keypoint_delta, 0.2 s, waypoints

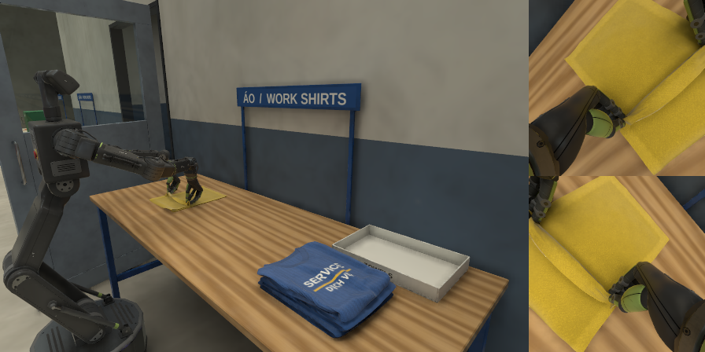R -436 587 1672, -36 89 -30, 49 45 75, 0, tips 16 41 124, 22 52 126, 2 50 125, -13 47 121, -27 49 110. L -588 588 1841, -35 88 -31, -77 -46 -45, 0, tips 16 -39 124, 22 -51 126, 2 -50 125, -13 -47 122, -27 -49 109. Base. Camera 619, -1 26 96, 100 3 0

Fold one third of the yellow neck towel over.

R503499503t504537479i496475488m503489494l500501500 L502499503t504463479i496522489m502509495r500500500l500500500 B500500500
